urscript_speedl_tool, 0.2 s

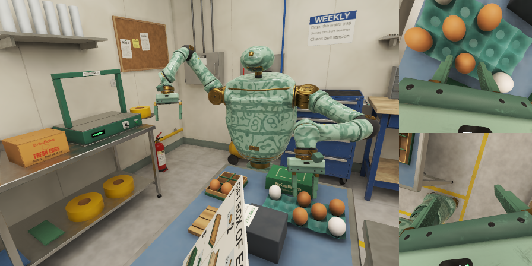R -172 255 1057, -1 94 -33, -100 0 5, 110. L 331 447 634, -9 94 -32, -96 0 27, 50. Base. Camera 501, -2 31 95, 100 6 0

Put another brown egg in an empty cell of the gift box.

speedl(in_tool([0.000, 0.000, 0.000, 0.00, 0.00, 0.00]), a=5) # right
rq_move(0) # right
speedl(in_tool([-0.005, -0.001, 0.013, 0.00, 0.00, 0.00]), a=5) # left
rq_move(139) # left
set_base([0.000, 0.000, 0.00])
